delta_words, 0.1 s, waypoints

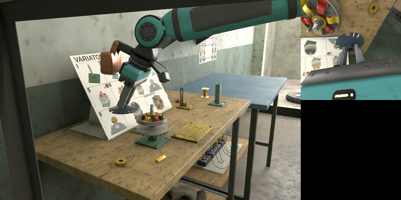R -84 197 713, -42 90 14, -32 -1 -95, 24. Camera 344, -1 26 97, 100 2 0

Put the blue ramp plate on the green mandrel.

R right 70 up 40 away 20 ccw 12 close 5
